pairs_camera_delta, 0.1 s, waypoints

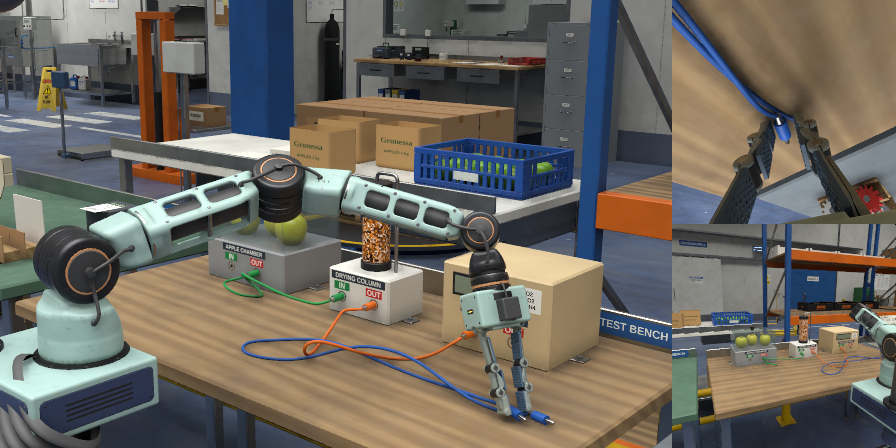R 288 287 1528, 17 97 -15, 91 -9 40, 27. Base. Camera 651, 0 -97 -22

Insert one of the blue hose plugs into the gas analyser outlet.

position x=+0 y=+6 z=+2 rotation rx=+0.5 ry=+0.0 rz=+0.5 | base forward=+0 left=+0 turn_left=+0.0
